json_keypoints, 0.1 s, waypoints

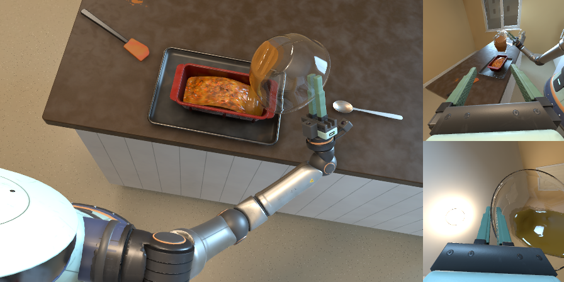R 503 -489 1182, 58 35 74, 50 56 -66, 10. L 348 201 1234, 44 -88 -16, -90 -44 -3, 80. Camera -8 -280 1995, 37 0 -93, 16 -99 6
{"right": {"points": [433.3, -531.3, 1093.6, 495.3, -497.7, 1191.8, 510.2, -480.8, 1172.0]}, "left": {"points": [295.2, 307.1, 1253.5, 302.6, 179.1, 1232.3, 392.5, 222.8, 1235.6]}}

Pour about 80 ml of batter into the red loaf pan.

{"right": {"points": [434.1, -533.7, 1085.9, 496.9, -503.5, 1184.1, 507.1, -491.5, 1171.8]}, "left": {"points": [294.5, 307.7, 1253.9, 301.9, 179.6, 1232.7, 391.8, 223.3, 1236.1]}}
